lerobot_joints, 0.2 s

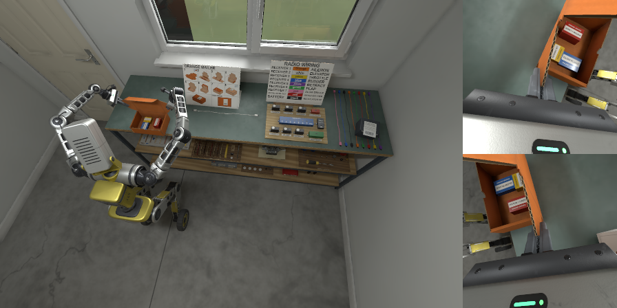R joints 117 32 -111 56 -36 82 -65, 569 -161 150, 5 57 -82, 100 -8 0, 2. L joints 125 34 -124 67 -30 70 -57, 563 152 148, 13 -56 -82, -97 -22 -1, 2. Torso joints 271. Base. Camera -251 -781 1233, 43 11 -90, 15 -99 -5
{"right_j1.pos": 116.9, "right_j2.pos": 32.5, "right_j3.pos": -111.2, "right_j4.pos": 56.4, "right_j5.pos": -36.5, "right_j6.pos": 81.6, "right_j7.pos": -64.6, "right_grip.pos": 2, "left_j1.pos": 125.5, "left_j2.pos": 33.5, "left_j3.pos": -124.0, "left_j4.pos": 66.8, "left_j5.pos": -29.9, "left_j6.pos": 70.0, "left_j7.pos": -57.4, "left_grip.pos": 2, "t1.pos": 271.0, "forward.pos": 0.0, "left.pos": 0.0, "turn_left.pos": 0.0}

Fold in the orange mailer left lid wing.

{"right_j1.pos": 123.5, "right_j2.pos": 39.5, "right_j3.pos": -115.6, "right_j4.pos": 74.3, "right_j5.pos": -41.2, "right_j6.pos": 67.0, "right_j7.pos": -46.5, "right_grip.pos": 0, "left_j1.pos": 130.8, "left_j2.pos": 38.4, "left_j3.pos": -125.4, "left_j4.pos": 80.8, "left_j5.pos": -38.0, "left_j6.pos": 58.7, "left_j7.pos": -38.8, "left_grip.pos": 0, "t1.pos": 269.5, "forward.pos": 0.0, "left.pos": 0.0, "turn_left.pos": 0.0}
